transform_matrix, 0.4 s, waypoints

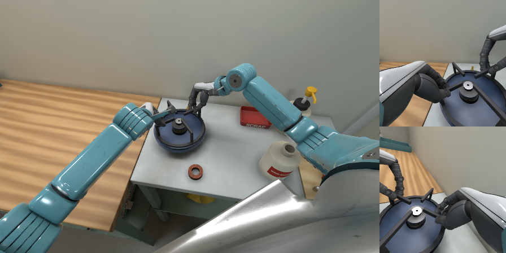R 510 -269 126, -2 40 -92, 100 4 0, 1, tips 15 37 124, 27 53 125, 5 53 125. L 503 -131 127, 2 -42 -91, -100 -5 0, 2, tips 15 -37 124, 21 -53 126, 4 -54 125. Base. Head -28 52. Camera 107 -35 607, 54 -29 -79, -47 -88 0
right matrix: -0.037 0.999 -0.021 0.510 0.916 0.042 0.398 -0.269 0.398 -0.004 -0.917 0.126; gripper: 0.001; thumb: 0.015 0.037 0.124; index: 0.027 0.053 0.125; middle: 0.005 0.053 0.125
left matrix: 0.040 -0.999 0.021 0.503 -0.905 -0.045 -0.424 -0.131 0.424 -0.002 -0.906 0.127; gripper: 0.002; thumb: 0.015 -0.037 0.124; index: 0.021 -0.053 0.126; middle: 0.004 -0.054 0.125
base: 0.000 0.000 0.000
head: -0.487 0.908

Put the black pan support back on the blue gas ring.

right matrix: -0.041 0.999 -0.021 0.510 0.916 0.046 0.397 -0.268 0.398 -0.003 -0.917 0.117; gripper: 0.000; thumb: 0.019 0.071 0.106; index: 0.019 0.033 0.115; middle: 0.005 0.038 0.116
left matrix: 0.039 -0.999 0.019 0.504 -0.905 -0.044 -0.423 -0.131 0.424 -0.001 -0.906 0.118; gripper: 0.000; thumb: 0.021 -0.072 0.105; index: 0.019 -0.026 0.112; middle: 0.005 -0.042 0.119
